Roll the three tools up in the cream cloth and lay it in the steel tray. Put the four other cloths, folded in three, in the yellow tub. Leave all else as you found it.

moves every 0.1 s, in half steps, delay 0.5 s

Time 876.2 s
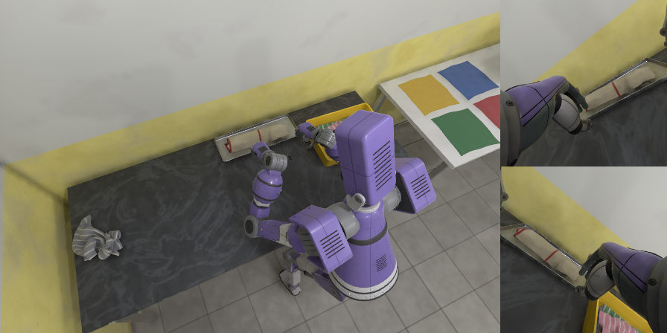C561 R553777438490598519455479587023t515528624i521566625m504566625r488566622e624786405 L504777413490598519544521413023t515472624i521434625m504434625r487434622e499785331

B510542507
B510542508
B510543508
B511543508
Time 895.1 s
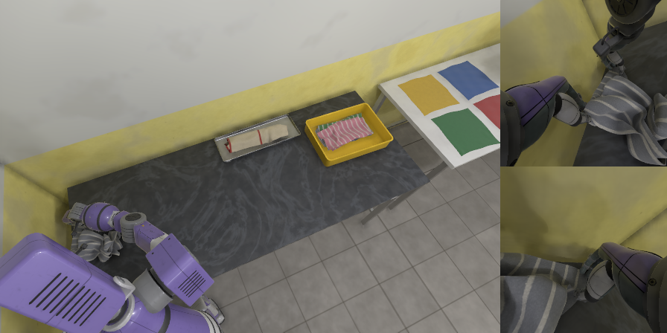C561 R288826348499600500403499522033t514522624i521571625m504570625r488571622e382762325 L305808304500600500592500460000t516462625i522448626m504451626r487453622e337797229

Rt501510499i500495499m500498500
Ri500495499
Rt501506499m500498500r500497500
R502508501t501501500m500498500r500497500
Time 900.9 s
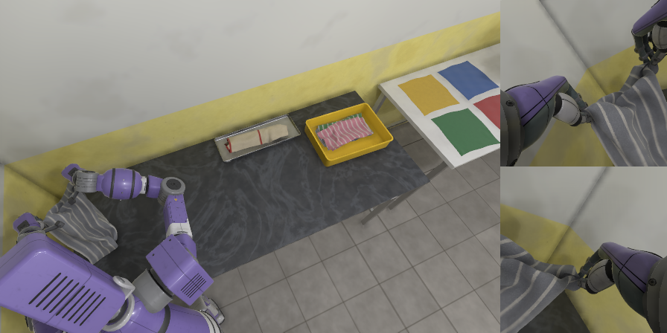C561 R319752374473594519423467555000t516543623i522556626m504554625r488549622e419747358 L298748327474594521574534442000t516462625i522448626m504451626r487453622e315766256

R527422520510510512500 L492424529512508513500e489452513
R525420520510508512500 L490424528512506513500e483444505
R522424516510508512500 L489426526510506512500e487446506
R518434515509508512500 L492436523509506510500
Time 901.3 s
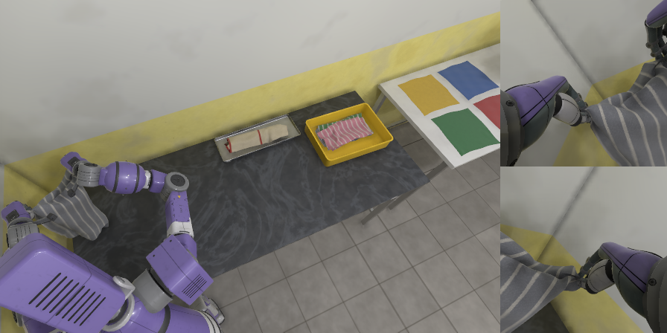C561 R325735379466590528430456556000t516543623i522556626m504554625r488549622e422741360 L296733334467590529568544442000t516462625i522448626m504451626r487453622e311755259

R515446512507506509500 L495448520509504510500
R511462510504504506500 L495460513508504507500
R506478506503502503500 L495478507
hold
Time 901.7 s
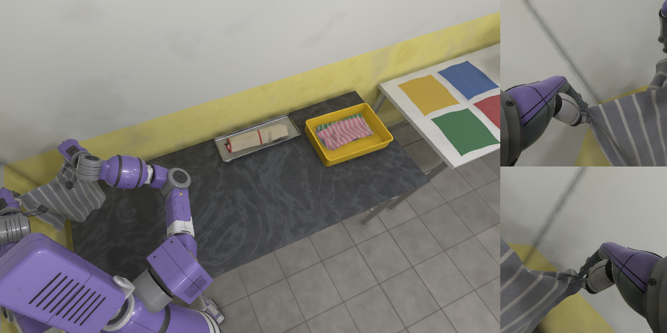C561 R330717384461584537438446556000t516543623i522556626m504554625r488549622e424736361 L294717340460583538561555443000t516462625i522448626m504451626r487453622e308744261

R500498500
L500500500
hold
hold
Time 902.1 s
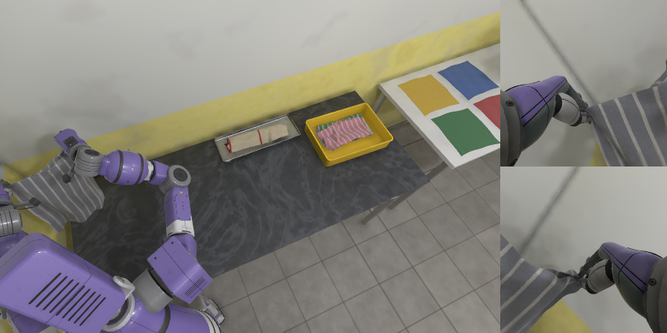C561 R333707386457580543443440556000t516543623i522556626m504554625r488549622e424733361 L292706344457579544556561444000t516462625i522448626m504451626r487453622e309740263

hold
hold
hold
hold
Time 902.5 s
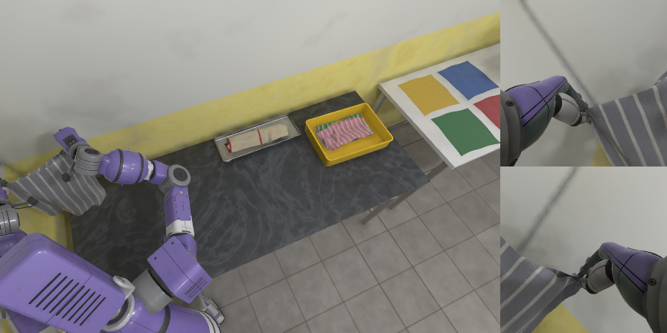C561 R333707386457579543443439556000t516543623i522556626m504554625r488549622e424733361 L292706344457579544556561444000t516462625i522448626m504451626r487453622e309739263

hold
hold
hold
hold
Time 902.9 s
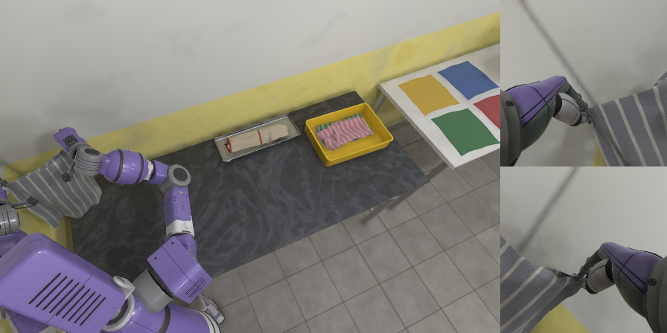C561 R333706386457579543443439556000t516543623i522556626m504554625r488549622e424733361 L292706344457579544556561444000t516462625i522448626m504451626r487453622e309740263

hold
hold
hold
hold
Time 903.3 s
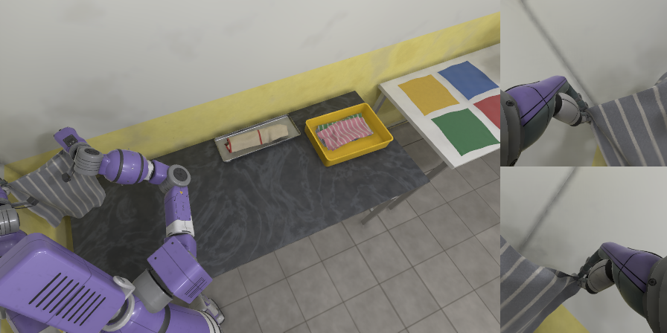C561 R333707386457579543443439556000t516543623i522556626m504554625r488549622e424733361 L292706344457579544556561444000t516462625i522448626m504451626r487453622e309740263

hold
hold
hold
hold
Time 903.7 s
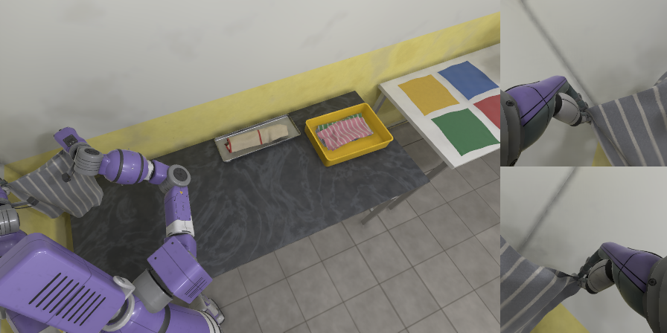C561 R333707386457579543443439556000t516543623i522556626m504554625r488549622e424733361 L292706344457579544556561444000t516462625i522448626m504451626r487453622e309740263

hold
hold
hold
hold
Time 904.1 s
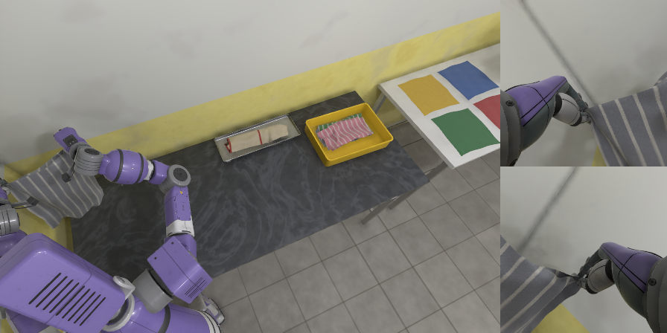C561 R333707386457579543443439556000t516543623i522556626m504554625r488549622e424733361 L292706344457579544556561444000t516462625i522448626m504451626r487453622e309740263

hold
hold
hold
hold
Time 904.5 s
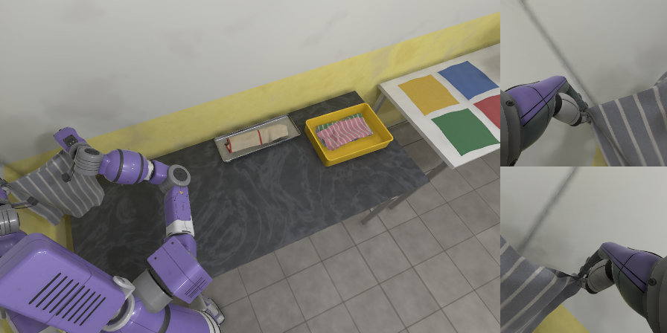C561 R333707386457579543443439556000t516543623i522556626m504554625r488549622e424733361 L292706344457579544556561444000t516462625i522448626m504451626r487453622e309740263

hold
hold
hold
hold
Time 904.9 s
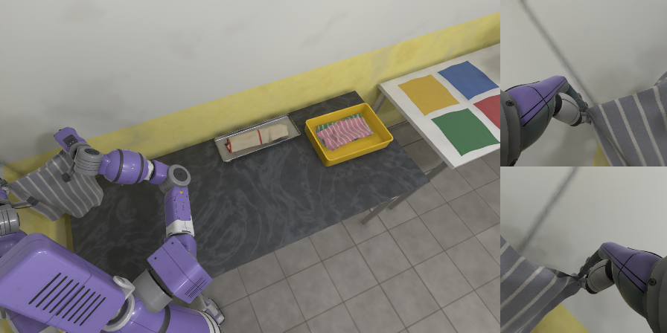C561 R333707386457579543443439556000t516543623i522556626m504554625r488549622e424733361 L292706344457579544556561444000t516462625i522448626m504451626r487453622e309740263

hold
hold
B499498499
B498495498
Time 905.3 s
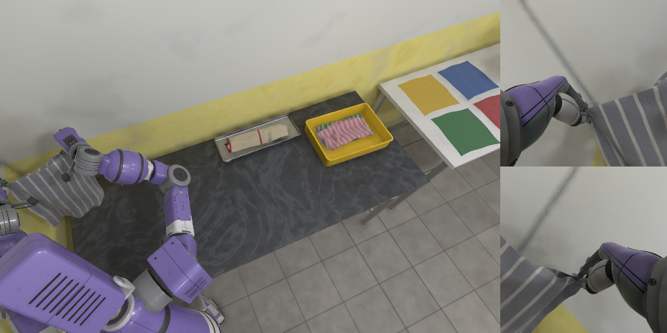C561 R333707386457579543443439556000t516543623i522556626m504554625r488549622e424733361 L292706344457579544556561444000t516462625i522448626m504451626r487453622e309740263

L502500501499500502500 B496492497
B495490496
B494487494
B493485493
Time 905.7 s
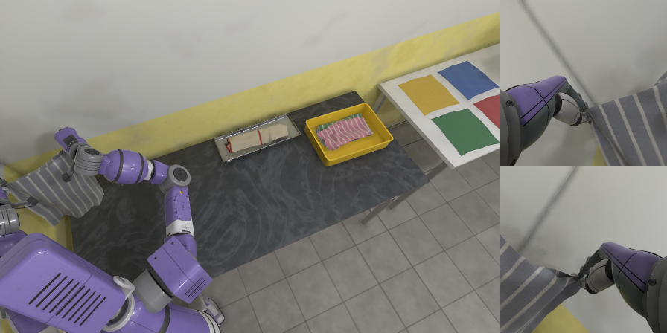C561 R333707386457579543443439556000t516543623i522556626m504554625r488549622e424733361 L292706344457579544556561444000t516462625i522448626m504451626r487453622e309740263

B491482492
B490480492
B489478491
B488476490
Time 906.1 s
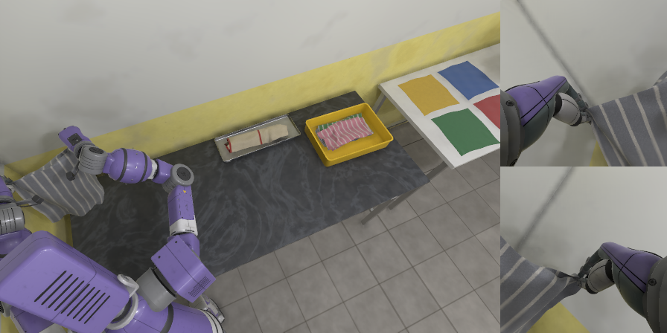C561 R338707389458579544444439556000t516543623i522556626m504554625r488549622e430733363 L297706347457579544555562444000t516462625i522448626m504451626r487453622e314740266

B487473488
B486471488
B485470487
B485469487
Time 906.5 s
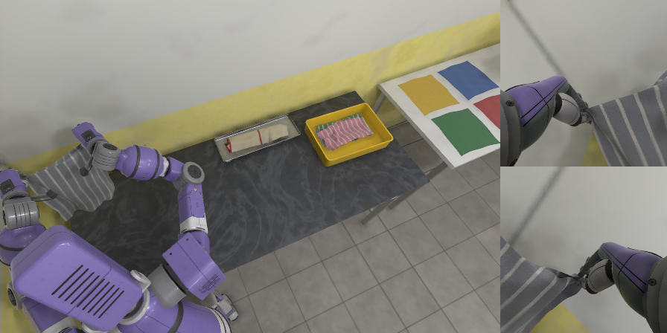C561 R350707393459579545445439558000t516543623i522556626m504554625r488549622e442733365 L308706352458579545553562442000t516461625i522448626m504451626r487453622e323740271

B484467485
B483465485
B482464485
B481463484
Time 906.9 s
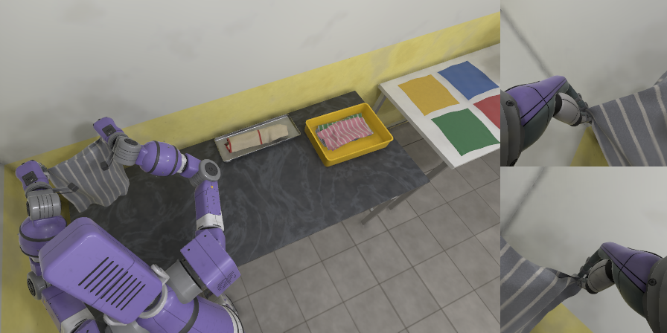C561 R368707399460579546447439560000t516543623i522556626m504554625r488549622e459733368 L324706360460579547551562440000t516461625i522448626m504451626r487453622e337740279

B481461483
B481461483
B480460483
B480461483
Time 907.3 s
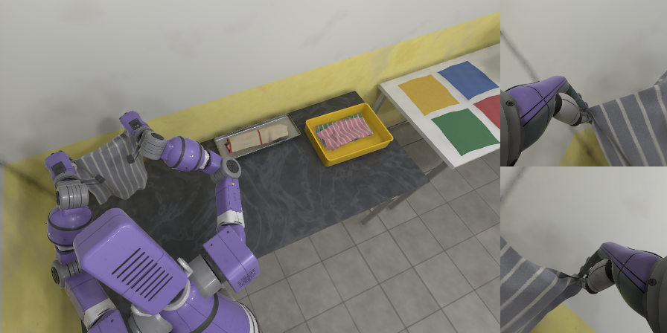C561 R390707406462579548450439562000t516543623i522556626m504554625r488549622e480733371 L344706369462579548549562438000t516461625i522448626m504451626r487453622e354740287

B480460483
B480459482
B480460483
B480460483
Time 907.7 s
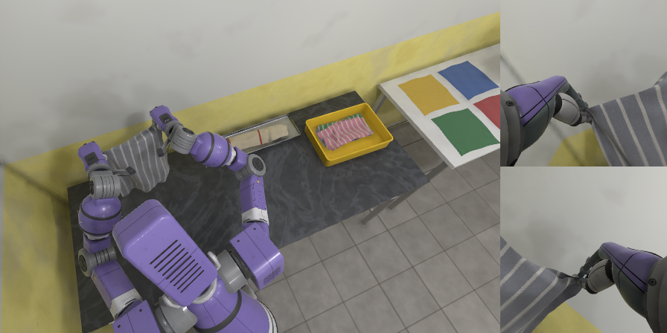C561 R416707413465579549453439564000t516543623i522556626m504554625r488549622e505733373 L369706378464579550546562436000t516461625i522448626m504451626r487453622e375740296

B480460483
B481461483
B481461483
B482462484
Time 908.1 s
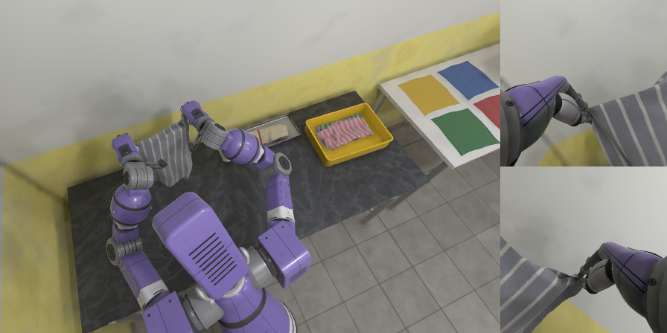C561 R443707418467579551457439567000t516543623i522556626m504554625r488549622e530733374 L394706386467579552542562434000t516461625i522448626m504451626r487453622e396740304

B482464485
B482465485
B483466485
B484468486
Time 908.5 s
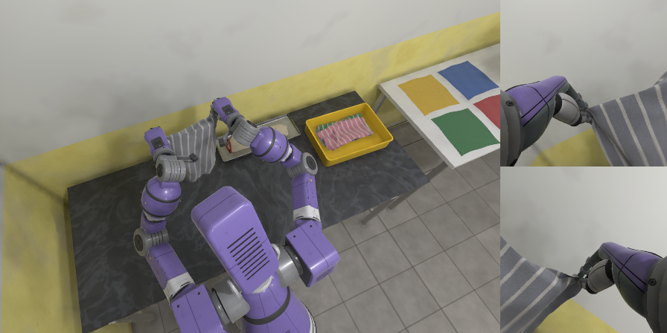C561 R470707422470579553460439569000t516543623i522556626m504554625r488549622e555733374 L420706392470579554539562432000t516461625i522448626m504451626r487453622e417740310

B485469487
B486471488
B487473489
B488476489
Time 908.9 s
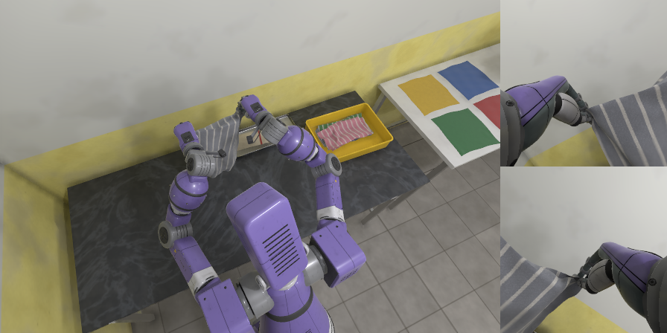C561 R495707425472579554463439570000t516543623i522556626m504554625r488549622e577733373 L443706397472579555536562430000t516461625i522448626m504451626r487453622e436740315

B489477490
B490479491
B491481492
B492484493
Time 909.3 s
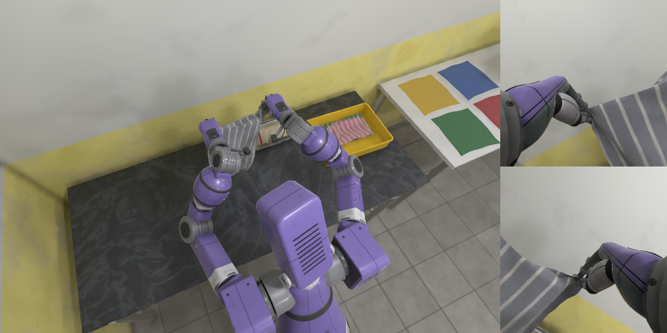C561 R516707426474579555466439572000t516543623i522556626m504554625r488549622e595733371 L463706400474579556533562429000t516461625i522448626m504451626r487453622e452740319

B494487494
B495489495
B496492497
B497494498
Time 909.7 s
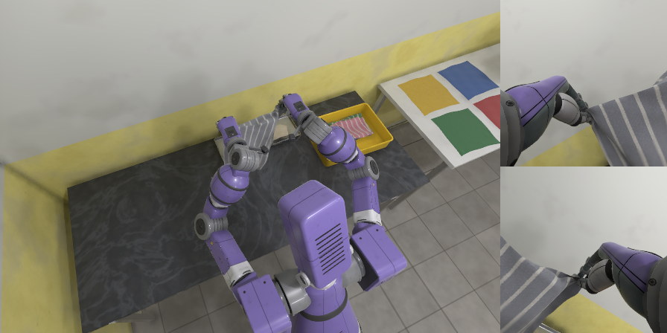C561 R531707427476579556468439573000t516543623i522556626m504554625r488549622e608733369 L478706402476579557531562428000t516461625i522448626m504451626r487453622e464740321

hold
hold
hold
hold
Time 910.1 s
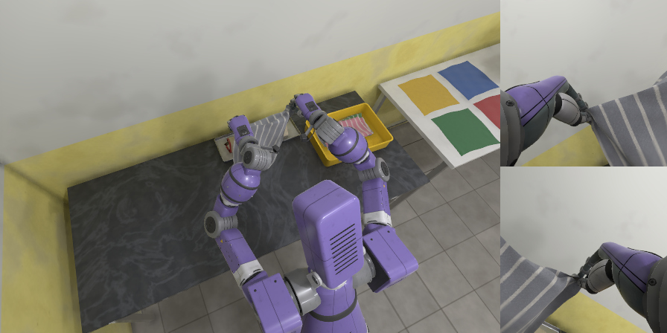C561 R540707427477579556469439573000t516543623i522556626m504554625r488549622e615733368 L486706403477579557530562427000t516461625i522448626m504451626r487453622e470740322

hold
hold
hold
hold
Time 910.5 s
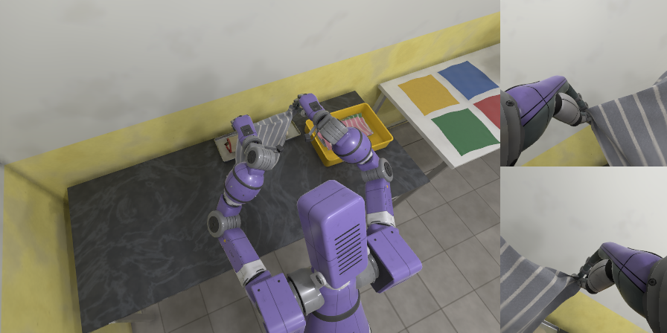C561 R541707427477579556469439573000t516543623i522556626m504554625r488549622e616733368 L487706403477579557529562427000t516461625i522448626m504451626r487453622e471740322

hold
hold
hold
hold
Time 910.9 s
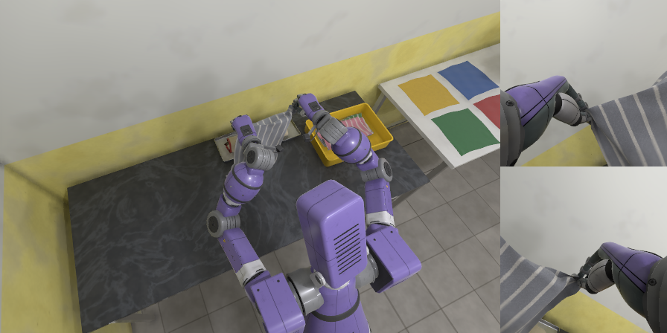C561 R541707427477579556469439573000t516543623i522556626m504554625r488549622e616733368 L487706403477579557529562427000t516461625i522448626m504451626r487453622e471740322

hold
hold
hold
hold
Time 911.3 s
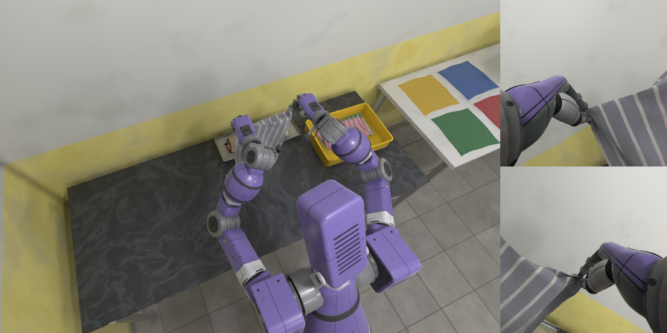C561 R541707427477579556469439573000t516543623i522556626m504554625r488549622e616733368 L487706403477579557529562427000t516461625i522448626m504451626r487453622e471740322

hold
hold
hold
hold
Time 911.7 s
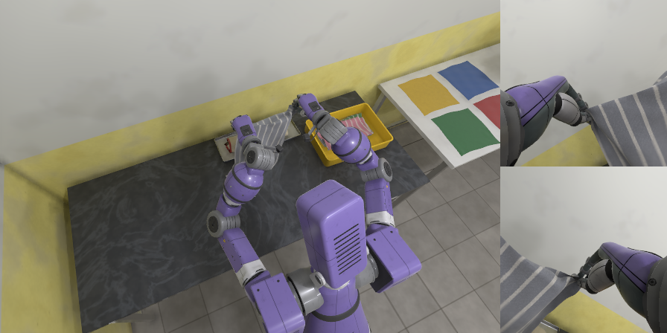C561 R541707427477579556469439573000t516543623i522556626m504554625r488549622e616733368 L487706403477579557529562427000t516461625i522448626m504451626r487453622e471740322

hold
hold
hold
hold
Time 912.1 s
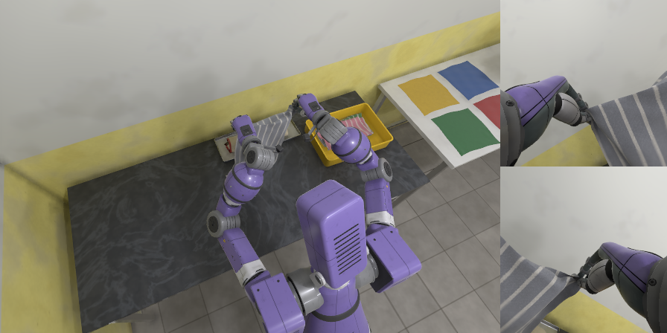C561 R541707427477579556469439573000t516543623i522556626m504554625r488549622e616733368 L487706403477579557529562427000t516461625i522448626m504451626r487453622e471740322

hold
hold
hold
hold
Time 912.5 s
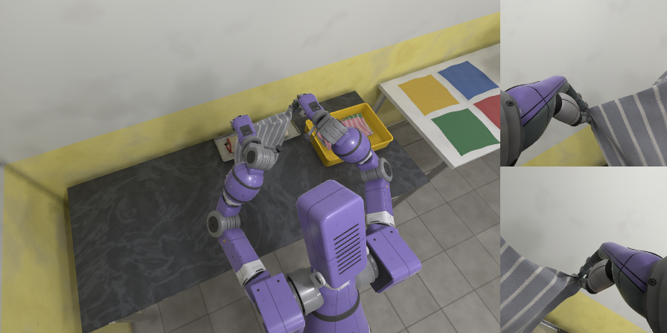C561 R541707427477579556469439573000t516543623i522556626m504554625r488549622e616733368 L487706403477579557529562427000t516461625i522448626m504451626r487453622e471740322

hold
hold
hold
R495504513 L493500513
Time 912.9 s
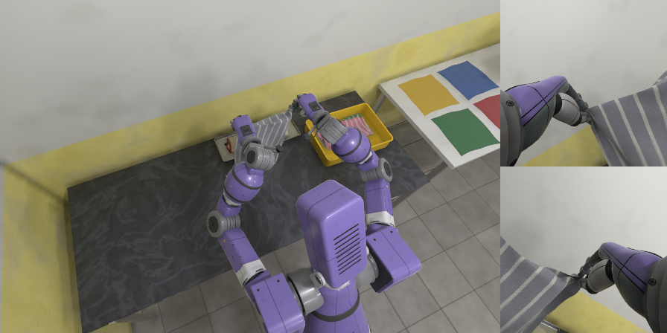C561 R541707427477579556469439573000t516543623i522556626m504554625r488549622e616733368 L487706403477579557529562427000t516461625i522448626m504451626r487453622e471740322

R490510528 L485502529e494486498
R482518545 L478504545e489476496
R479524554 L472506554498500499500e497478501
R477534560 L470510561e509482510
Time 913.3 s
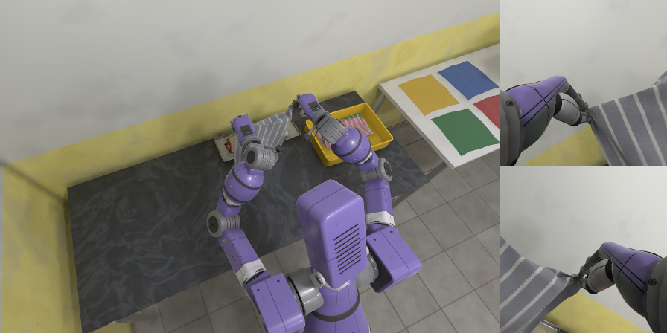C561 R541707427477579556469439573000t516543623i522556626m504554625r488549622e616733368 L487706403477579557529562427000t516461625i522448626m504451626r487453622e471740322

R476540561500502500500 L471514564
R476546561497502501500 L473518563498500499500
R475552557 L475526559
R480556550498500499500 L479540552499500497500
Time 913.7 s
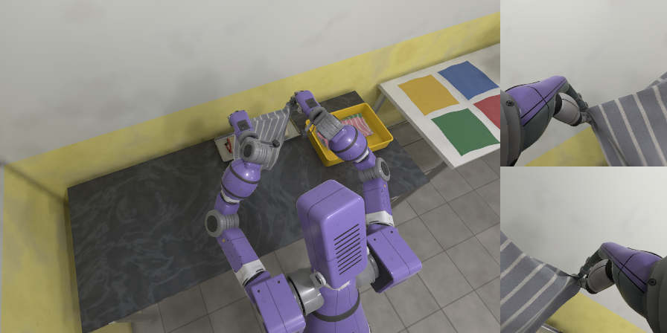C561 R538710435477580556469439574000t516543623i522556626m504554625r488549622e612733369 L483707412477579556530561427000t516461625i522448626m504452626r487453622e470736322

R483560543497500497500 L482554545498500499500
R489566526496500499500 L491564526496502499500
R497570508494500498500 L499568504494500498500
R505568487492500497500 L507570479493500495500
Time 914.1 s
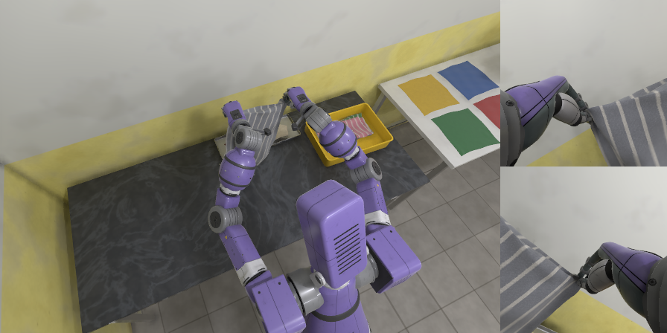C561 R533719448478581555470441575000t516543623i522556626m504554625r488549622e605736369 L477711425477581555530559425000t516461625i522448626m504452626r487453622e474733325

R513558471492500497500e530528494 L515564463492500497500
R516550461492500497500 L519558452492500497500
R518542455492500497500 L523552447491500497500
R519542454492500497500 L524550445491500495500
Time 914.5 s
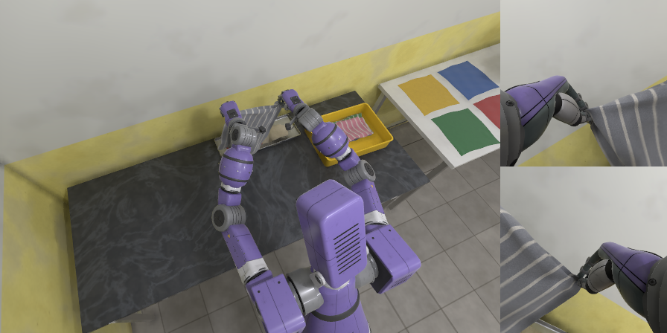C561 R531734454479583552469444577000t516543623i522556626m504554625r488549622e602741369 L475724431479583552531556423000t516461625i522448626m504452626r487453622e476738325

R521544452491500497500 L522552444491500495500
R521548452491500495500 L522552444491500497500
R521548454491500495500 L522554444491500497500
R519550452491500497500 L524554445491500497500
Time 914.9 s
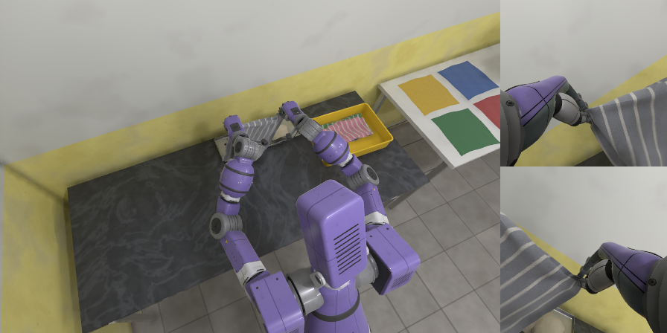C561 R534745446481586547468449580000t516543623i522556626m504554625r488549622e609747367 L479737421480586548532551420000t516461625i522448626m504452626r487453622e472749320

R519550452492500497500 L523554447491500497500
R519550452492500497500e538518484 L523554449492500497500
R522552451491500497500e538514482 L523556447491500497500
R522552451491500497500 L521554446491500497500
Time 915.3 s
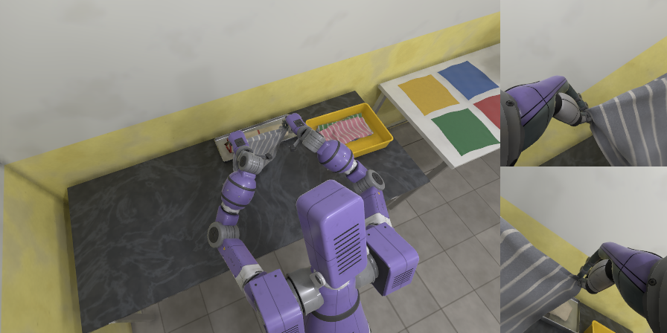C561 R538755436483589543467454582000t516543623i522556626m504554625r488549622e617753364 L484748409483589543533546418000t516461625i522448626m504452626r487453622e469759314

R522552451492500497500 L523552449492500497500
R519554452492500497500 L521556448491500497500
R520552450491500495500 L523554447491500497500
R520550450491500495500 L523552449491500497500
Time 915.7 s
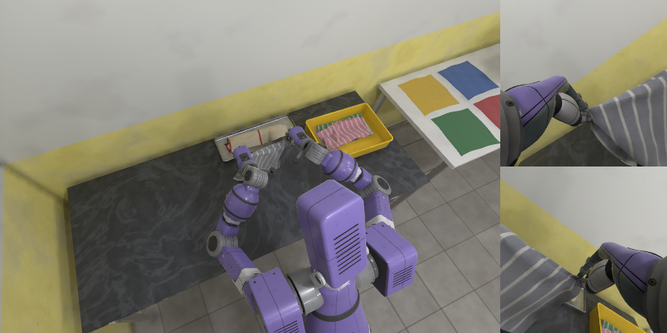C561 R543766425485591537466460585000t516543623i522556626m504554625r488549622e625758360 L488760398485591538534541415000t516461625i522448626m504452626r487453622e468768308

R522552451492500497500 L521554448492500497500
R522552451492498497500 L521556446492500497500e497528461
R521548452491500497500 L523552449491500497500e496524464
R519550452491500497500 L523554449491500497500e500524464
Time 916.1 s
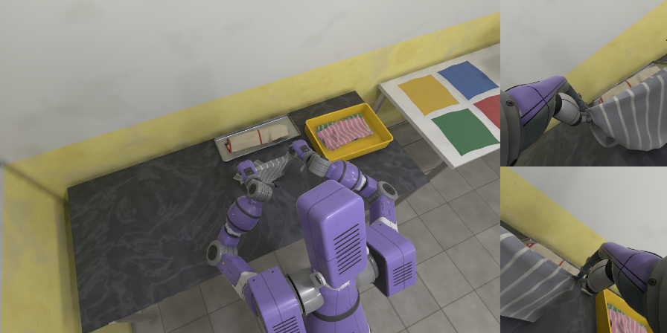C561 R547777414487594533465465587000t516543623i522556626m504554625r488549622e631762355 L493771386487594532535535413000t516461625i522448626m504452626r487453622e468776300

R519550452491500495500 L523554449491500497500
R520550450491500495500e524502481 L521554446491500495500
R523548449491500497500 L521552446491500495500
R521550448491500497500 L521552448491500497500
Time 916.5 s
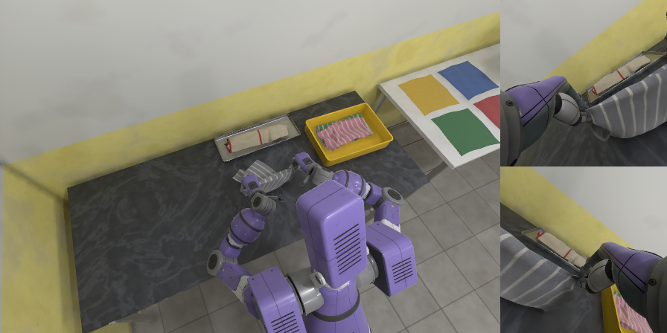C561 R552788403489596527464471589000t516543623i522556626m504554625r488549622e638765349 L498783374489596527536529411000t516461625i522448626m504452626r487453622e467782292

R522550451491500497500 L523554447491500497500
R522548451491500497500 L523554447491500497500
R520546450491500497500 L523554449491500497500
R520546450491500495500 L521554448491500497500e502512458
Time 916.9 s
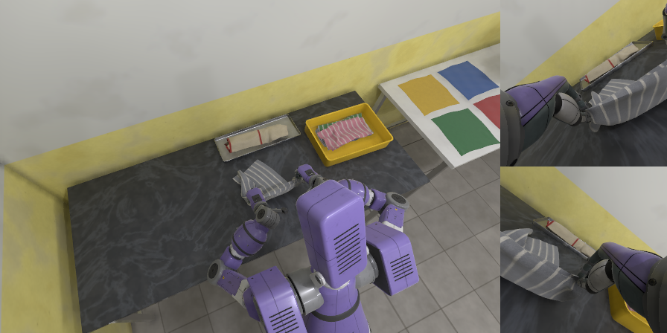C561 R556798392491597521463477590000t516543623i522556626m504554625r488549622e643766344 L502794363492597521537523410000t516461625i522448626m504452626r487453622e468787282

R520548450491500495500 L521554446491500497500e501510456
R521546452491500497500 L523552449491500497500e505510457
R521542452491500497500 L523552449489500496500e507510458
R518538455491500497500 L521548452491500497500e505508462
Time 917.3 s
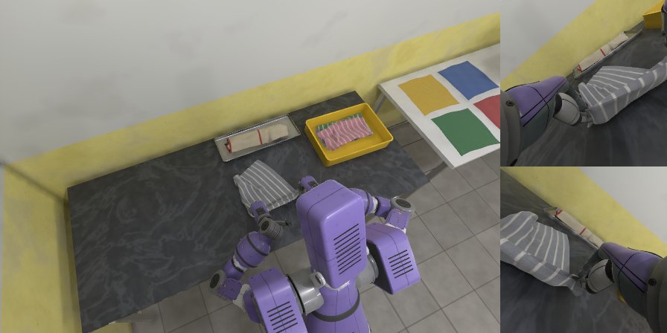C561 R560809381494599515463484592000t516543623i522556626m504554625r488549622e648768339 L507806351494599515537516408000t516461625i522448626m504452626r487453622e469792273

R515532463493500495500 L517540459492500497500
R512526472495500496500 L513532471494500498500
R507518479494500498500 L509524480494500498500
R504508489 L504512489
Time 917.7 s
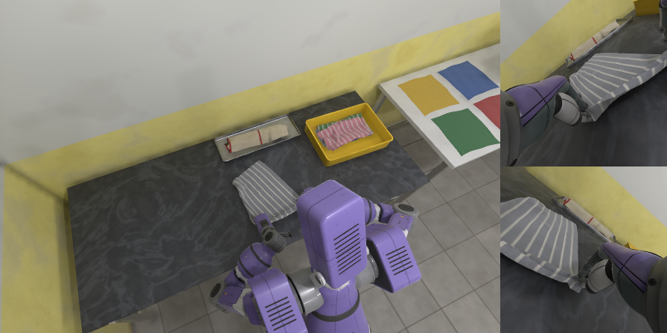C561 R565819370497600508463491592000t516543623i522556626m504554625r488549622e651769334 L512817339497600508537508408000t516461625i522448626m504452626r487453622e470794263

hold
R500502500
hold
R499498502 L499500502
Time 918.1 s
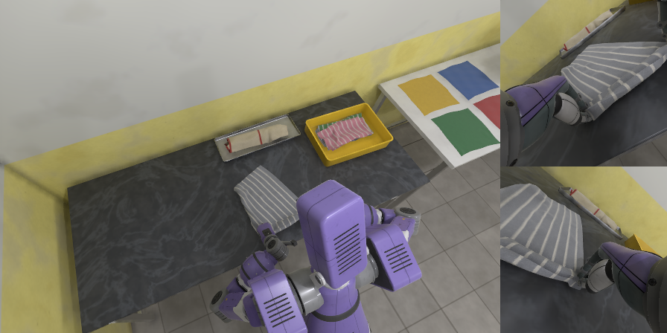C561 R567824364499600504463496593000t516544623i522556626m504554625r488549622e653770331 L515824332498600503538504407000t516461625i522448626m504452626r487453622e471795258

R496488511502500501500 L496490511502500501500
R490476522504500501500 L489478524504500501500
R484464533506500502500 L483464541506500502500
R481452542508500503500 L477452551508500503500
R481446548508500503500e485486529 L475446557508500503500e489488549
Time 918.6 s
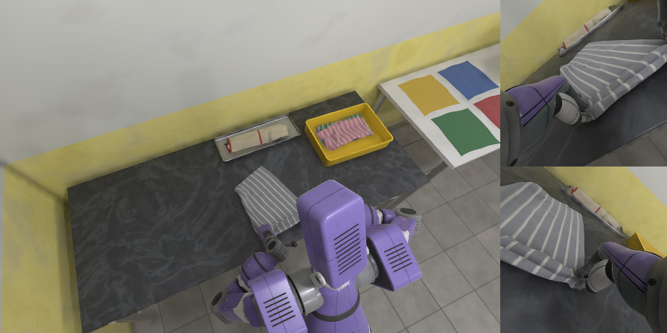C561 R568825363499600503463497593000t516544623i522556626m504554625r488549622e653769331 L515825332498600503537503407000t516461625i522448626m504452626r487453622e471795257

R479440552507500505500 L475442559509500503500e489484554
R476438555509500505500 L473440563509500503500e491484554
R477438553509500503500 L473440563509500503500e494482553
R477436553509500503500 L473438563509500503500e493480555
